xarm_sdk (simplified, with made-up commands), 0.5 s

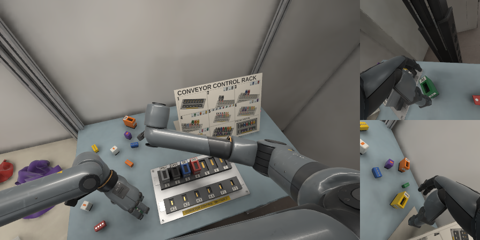R 570 -17 1023, 12 -32 -94, 92 40 -1, 76, tips 17 0 123, 28 93 125, 6 93 124, -13 40 67. L 270 127 972, -1 0 -100, 62 79 0, 76, tips 17 0 123, 28 -93 125, 6 -93 124, -13 -40 66. Base. Camera 125 -14 1599, 60 -13 -79, -20 -98 0
right.set_servo_cartesian([569.7, -16.6, 1022.9, -179.3, 19.8, 113.5])
right.set_gripper_position(675)
right.move_thumb(16.8, 0.3, 123.2)
right.move_index(27.8, 93.0, 124.8)
right.move_middle(5.6, 93.1, 124.4)
right.move_ring(-13.1, 40.3, 66.6)
left.set_servo_cartesian([270.0, 127.5, 971.6, -179.9, -0.4, 142.0])
left.set_gripper_position(675)
left.move_thumb(16.6, -0.4, 123.2)
left.move_index(27.8, -92.8, 124.6)
left.move_middle(5.6, -93.5, 124.3)
left.move_ring(-13.1, -40.3, 66.5)
base.move(0.0, 0.0, 0.0)

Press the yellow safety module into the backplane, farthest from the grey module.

right.set_servo_cartesian([584.3, -6.9, 967.3, -180.1, 20.4, 113.2])
right.set_gripper_position(678)
right.move_thumb(16.7, 0.1, 123.2)
right.move_index(27.7, 93.0, 124.9)
right.move_middle(5.6, 93.4, 124.4)
right.move_ring(-13.3, 40.2, 65.9)
left.set_servo_cartesian([269.4, 126.8, 971.8, -179.9, -0.3, 142.0])
left.move_thumb(16.5, -0.4, 123.2)
left.move_index(27.6, -93.4, 124.7)
left.move_middle(5.6, -93.9, 124.3)
left.move_ring(-13.2, -40.2, 66.6)
base.move(0.1, 0.0, 0.0)
